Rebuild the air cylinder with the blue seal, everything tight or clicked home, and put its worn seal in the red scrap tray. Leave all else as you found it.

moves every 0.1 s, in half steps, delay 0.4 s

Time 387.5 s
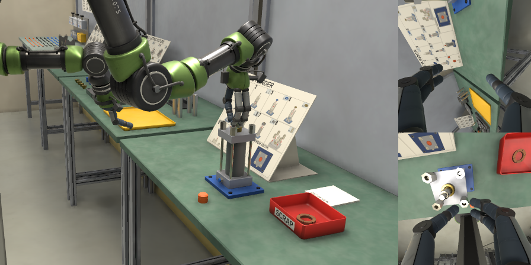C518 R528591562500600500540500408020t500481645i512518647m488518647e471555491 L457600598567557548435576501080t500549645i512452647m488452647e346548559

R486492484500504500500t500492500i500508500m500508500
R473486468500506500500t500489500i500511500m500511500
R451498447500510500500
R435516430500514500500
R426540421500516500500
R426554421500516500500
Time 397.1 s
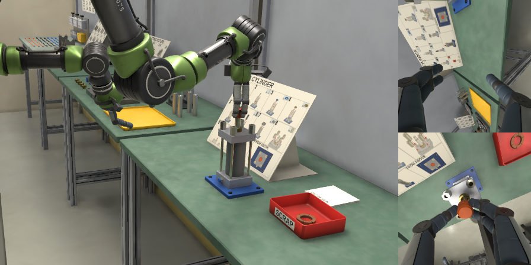C518 R531589573501600500506500400016t500482645i512515646m488515646e472553496 L457600598567556548436576501080t500549645i512452647m488452647e346548559

R498524496t500529485i500479491m500478491
hold
hold
R498496496
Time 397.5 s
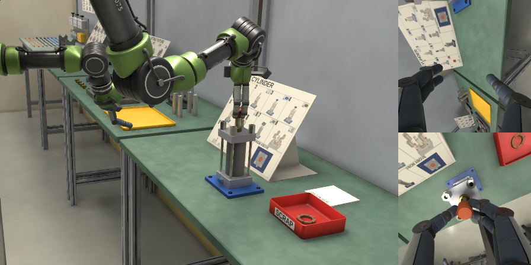C518 R531589573501600500506500400015t500482644i512514645m488514645e472552496 L457600598567556548436577501080t500549645i512452647m488452647e346548559

R498468496
R498442496
R499418498
R497420497
R497432497
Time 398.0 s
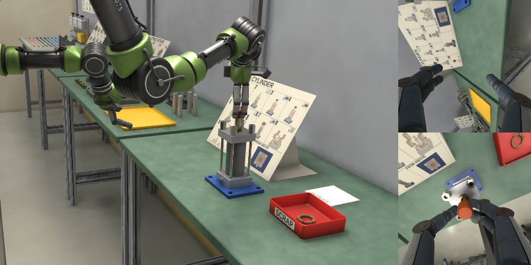C518 R531589572501600500506499400015t500482644i512515645m488514645e472552496 L457600598567556548436576501080t500549645i512452647m488452647e346549559

R498450496
R499462498
R499476498
hold
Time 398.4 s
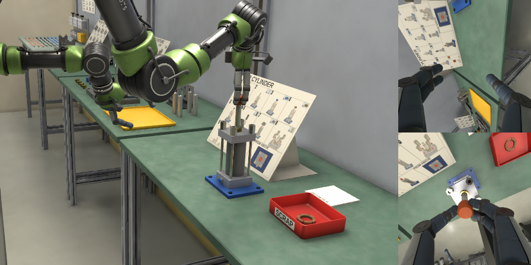C518 R531578572500600499506499400015t500483644i512515645m488515646e474551497 L457600598567557548436576501080t500549645i512452647m488452647e346548559

hold
hold
hold
R499512498
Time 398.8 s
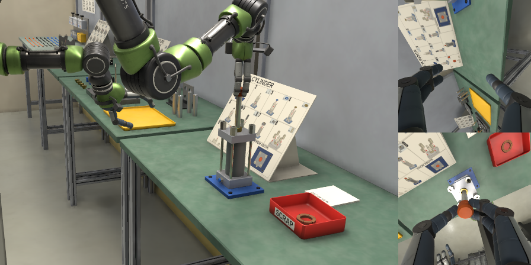C518 R531573572500600499506499400016t500483644i512515646m488515646e475550499 L458600598567557548435576501080t500549645i512452647m488452647e346548559

R499536498
R498558496
R498568496
R499566498
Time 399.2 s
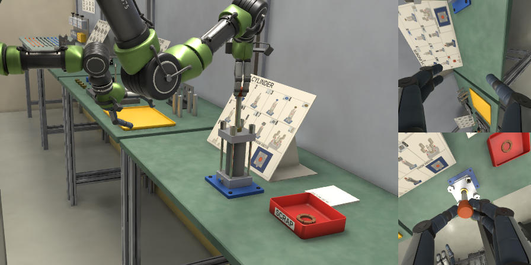C518 R531573572500600499506499400016t500483644i512515646m488515646e475550499 L458600598567557548435576501080t500549645i512452647m488452647e346548559

R499560498
R498538496
R498516496
hold
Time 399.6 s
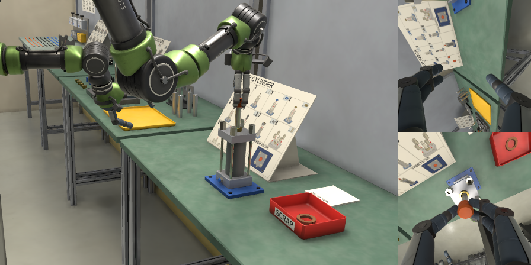C518 R531583572500600499506499400015t500483644i512515646m488515646e474551497 L457600598567556548436576501080t500549645i512452647m488452647e346548559

hold
hold
R498502496t500515494i500488496m500488496
R498500496t500499500i500499500m500499500
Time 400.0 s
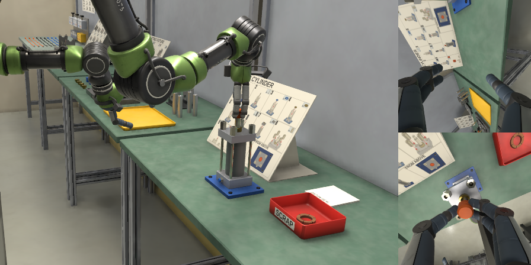C518 R531589573500600499506499400015t500483644i512515646m488515646e472552496 L457600598567557548436576501080t500549645i512452647m488452647e346548559

Rt500499500i500501500m500501500
Rt500498500i500503500m500503500
Rt500498500i500504500m500504500
Rt500493500i500510500m500511500
R499500498t500482500i500519500m500520500
Rt500480500i500518500m500519500
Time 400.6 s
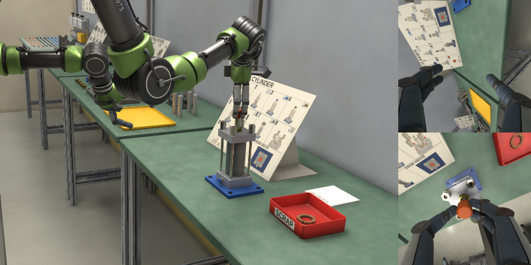C518 R531589572501600499506499400019t500479645i512516646m488516646e472553496 L457600598567556548436576501080t500549645i512452647m488452647e346548559

Rt500488500
Rt500496500i500506500m500505500
hold
Ri500501501
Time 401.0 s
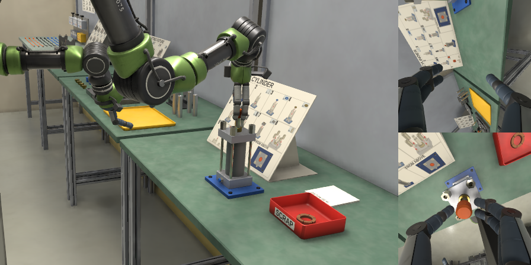C518 R531589572500600500506500400044t500468645i512529646m488529646e472553496 L458600598567557548435576501080t500549645i512452647m488452647e346548559

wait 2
R499486498
R499466498
R499446498
R497432497
R493434484
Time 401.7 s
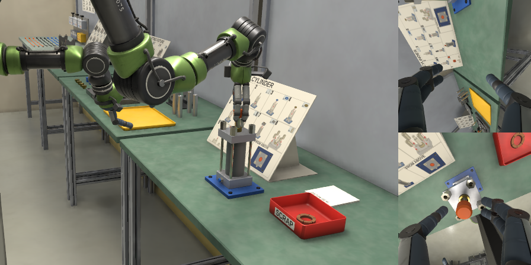C518 R531589572500600500506500400061t500460645i512538647m488538646e472553496 L457600598567557548435576501080t500549645i512452647m488452647e346548559

R488448457
R481474427
R475498402
R471512388
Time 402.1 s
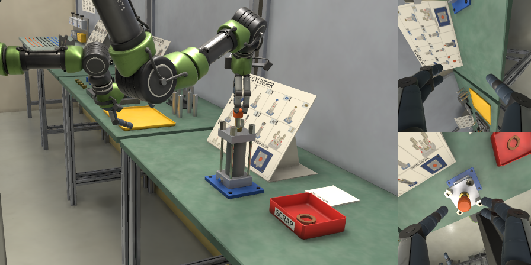C518 R531582572501600500506500400061t500460645i512538647m488538646e474552497 L457600598567557548436576501080t500549645i512452647m488452647e346548559

R469520380
R468522381
R468524383
R468522383
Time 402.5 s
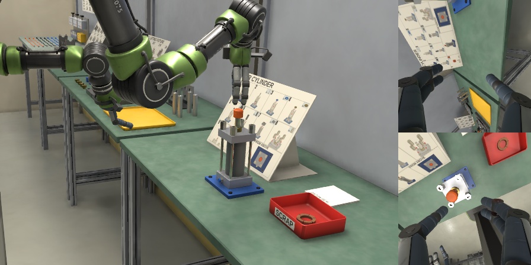C518 R529576563501600500506500400061t500460645i512538647m488538646e471554492 L457600598567557548436576501080t500549645i512452647m488452647e346548559

R470522382
R468522381
R468522383
R471520393
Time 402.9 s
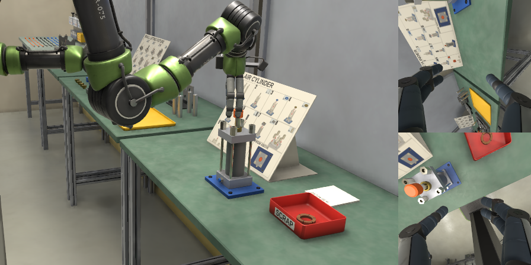C518 R523580542501600500506500400061t500460645i512538647m488538646e460560479 L457600598567556548436576501080t500549645i512452647m488452647e346548559

R475518408
R480512435
R489506465
hold
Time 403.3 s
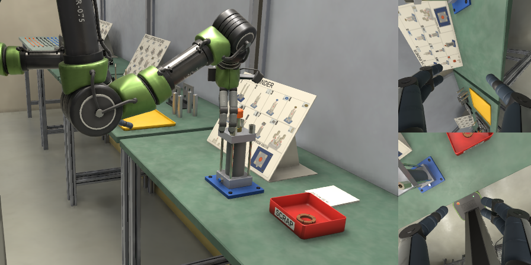C518 R518583522501600500506500400061t500460645i512538647m488538646e448562469 L458600598567557548435576501080t500549645i512452647m488452647e346549559

R499500498
hold
hold
hold
